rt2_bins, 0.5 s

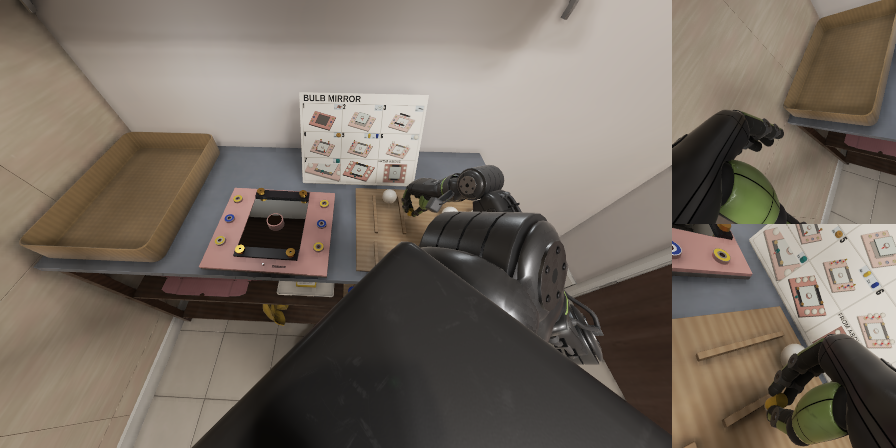R 214 -503 93, 1 0 -100, 98 -19 1, 6, tips 15 36 124, 24 58 125, 6 58 125, -10 41 57, -21 41 52. L 440 273 451, 0 0 -100, -100 0 0, 96, tips 15 12 123, 21 -106 124, 4 -106 125, -13 -107 122, -28 -104 102. Base. Head -44 55. Camera 72 -50 619, 41 -40 -82, -69 -72 0

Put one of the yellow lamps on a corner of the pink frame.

0 207 182 134 128 128 128 255 128 128 128 128 128 128 128 128 128 128 129 127 128 128 128 129 128 128 128 128 128 0 128 128 128 128 128 128 128 128 128 128 128 128 128 128 128 128 128 128 128 128
